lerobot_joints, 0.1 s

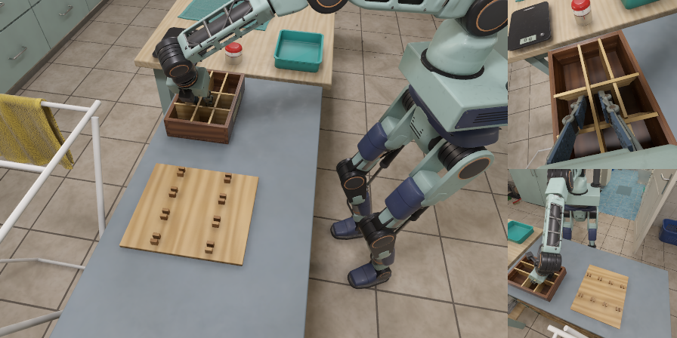R joints 5 77 7 42 -39 75 122, 657 -176 51, -19 -51 -84, -94 34 0, 30. Torso joints 411. Base. Camera 663 674 720, -13 -64 -76, -98 17 2
{"j1.pos": 5.4, "j2.pos": 77.5, "j3.pos": 6.8, "j4.pos": 42.4, "j5.pos": -39.2, "j6.pos": 75.2, "j7.pos": 121.8, "grip.pos": 22, "t1.pos": 410.8, "forward.pos": 0.0, "left.pos": 0.0, "turn_left.pos": 0.0}

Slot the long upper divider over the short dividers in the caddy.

{"j1.pos": 5.4, "j2.pos": 74.3, "j3.pos": 6.6, "j4.pos": 44.4, "j5.pos": -38.7, "j6.pos": 76.2, "j7.pos": 121.2, "grip.pos": 22, "t1.pos": 410.9, "forward.pos": 0.0, "left.pos": 0.0, "turn_left.pos": 0.0}
